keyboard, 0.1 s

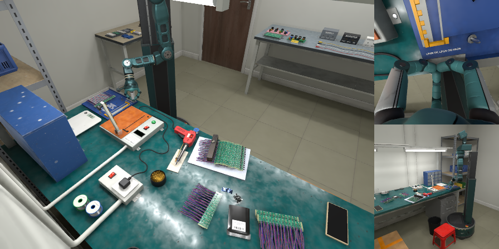R -366 793 1160, 0 100 0, -24 0 97, 2, tips 0 -9 136, 8 5 137, -8 5 136. Base. Camera 1560, 0 66 75, 100 0 0

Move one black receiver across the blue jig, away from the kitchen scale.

> z4 thumb 0 -1 0 index 1 0 0 middle -1 0 0
